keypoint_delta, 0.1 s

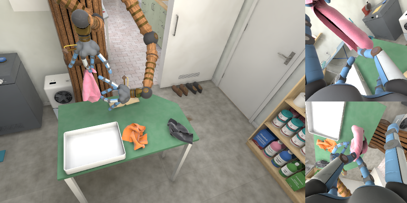R -308 613 853, 1 100 0, 12 0 99, 0, tips 0 -8 181, 123 0 175, 0 11 181, -115 0 177. L -249 799 830, -99 14 -3, -3 0 100, 19, tips 0 20 179, 145 0 158, 0 -19 178, -139 0 163. Base. Camera 1860, 7 70 71, 100 -9 0

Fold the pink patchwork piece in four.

R500500500t500521487i506500496m500471482r499500500 L499500500499500507499500492t500503500i501500499m500495501r495500496
